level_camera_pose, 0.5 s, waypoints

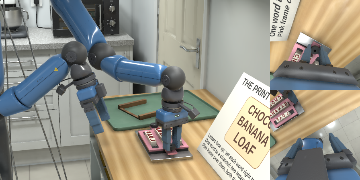R -99 512 1263, 34 94 -4, -12 0 -99, 94. L 118 612 1322, 0 100 0, -84 0 -54, 28. Base. Camera 661, 0 31 95, 100 0 0
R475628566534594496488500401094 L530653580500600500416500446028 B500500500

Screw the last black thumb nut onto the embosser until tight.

L529654581500600500416500446019
